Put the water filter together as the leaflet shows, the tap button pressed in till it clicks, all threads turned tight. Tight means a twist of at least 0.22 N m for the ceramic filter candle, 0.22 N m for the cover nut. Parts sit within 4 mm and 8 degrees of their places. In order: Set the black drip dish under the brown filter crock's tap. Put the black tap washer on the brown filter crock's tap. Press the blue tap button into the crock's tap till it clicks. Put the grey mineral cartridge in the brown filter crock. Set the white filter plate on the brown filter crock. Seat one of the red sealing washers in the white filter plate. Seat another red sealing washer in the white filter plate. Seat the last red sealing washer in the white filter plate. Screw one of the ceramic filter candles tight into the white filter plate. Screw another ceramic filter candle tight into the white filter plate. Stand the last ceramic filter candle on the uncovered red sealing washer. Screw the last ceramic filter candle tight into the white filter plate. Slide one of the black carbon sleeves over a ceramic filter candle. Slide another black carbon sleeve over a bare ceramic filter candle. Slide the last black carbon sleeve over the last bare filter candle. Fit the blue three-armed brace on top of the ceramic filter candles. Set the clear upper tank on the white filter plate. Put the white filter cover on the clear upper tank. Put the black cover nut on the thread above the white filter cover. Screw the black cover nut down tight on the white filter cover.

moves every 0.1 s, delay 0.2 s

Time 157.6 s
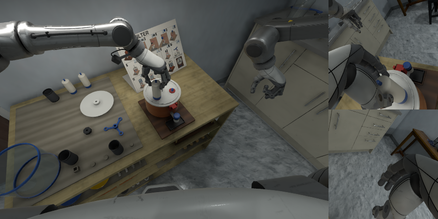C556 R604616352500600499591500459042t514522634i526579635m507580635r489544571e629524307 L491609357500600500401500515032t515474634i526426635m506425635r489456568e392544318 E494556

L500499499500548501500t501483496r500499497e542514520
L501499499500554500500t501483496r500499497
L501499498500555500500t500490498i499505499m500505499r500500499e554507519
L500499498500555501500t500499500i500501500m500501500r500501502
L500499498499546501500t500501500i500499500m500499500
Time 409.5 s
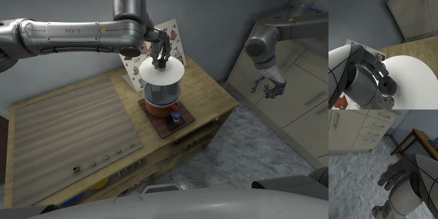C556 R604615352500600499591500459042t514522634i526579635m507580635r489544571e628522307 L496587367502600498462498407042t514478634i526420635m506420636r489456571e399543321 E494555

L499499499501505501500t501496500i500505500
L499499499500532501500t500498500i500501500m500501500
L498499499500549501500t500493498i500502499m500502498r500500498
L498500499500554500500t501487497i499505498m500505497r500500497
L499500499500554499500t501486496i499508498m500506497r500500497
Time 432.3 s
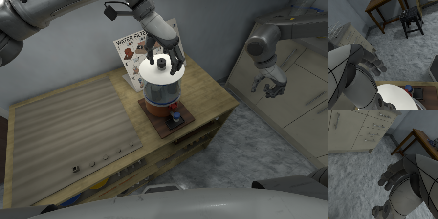C556 R604615352500600499591500459042t514522634i526579635m507580635r489544571e628523307 L497578345499600500411499546069t512492634i526407636m507406636r489456571e401540322 E494556

L462498462
L463498471
L472498481
L483499489
L492500495
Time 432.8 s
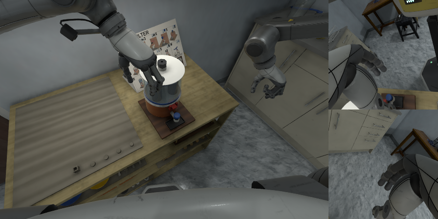C556 R604616352500600499591500459042t514522634i526579635m507580635r489544571e629523307 L481577324499600500411500546070t512492634i526406636m507406636r489456571e381539310 E494555

L497499498
hold
hold
hold
hold
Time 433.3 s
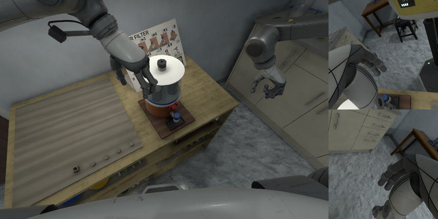C556 R604616352500600499591500459042t514522634i526579635m507580635r489544571e628523307 L478577322499600499411500546070t512492634i526406636m507406636r489456571e377539307 E494555

hold
hold
hold
hold
hold
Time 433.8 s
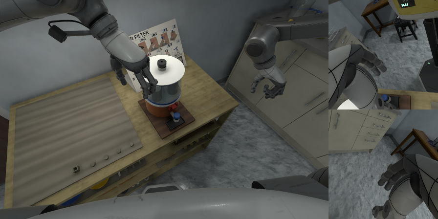C556 R604616352500600499591500459042t514522634i526579635m507580635r489544571e628523307 L478577322499600498411500546070t512492634i526406636m507406636r489456571e377539307 E494555

done
